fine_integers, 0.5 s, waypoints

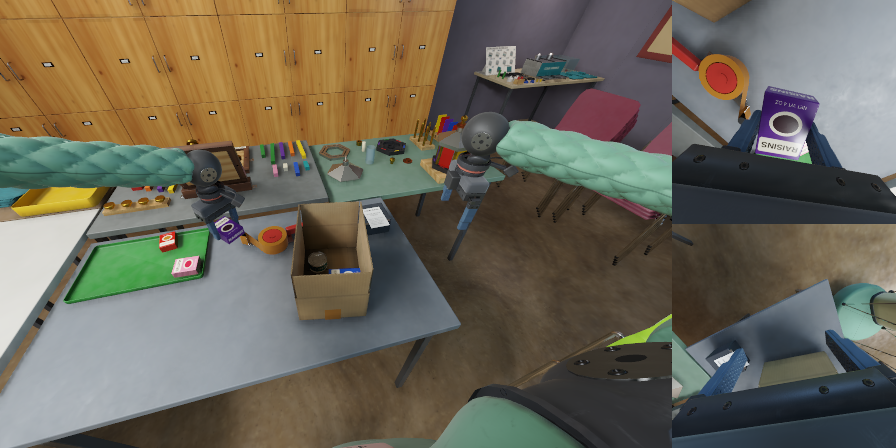R 541 -489 312, 0 0 -100, -96 27 0, 110. L 763 118 215, 1 1 -100, -61 79 0, 59. Base. Camera 142 -29 748, 69 -22 -68, -31 -95 0
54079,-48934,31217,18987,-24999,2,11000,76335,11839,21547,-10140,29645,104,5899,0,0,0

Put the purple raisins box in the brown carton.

54092,-48932,31262,18989,-25001,19,11000,71846,-6704,27237,-15006,27483,28,5291,7,3,0
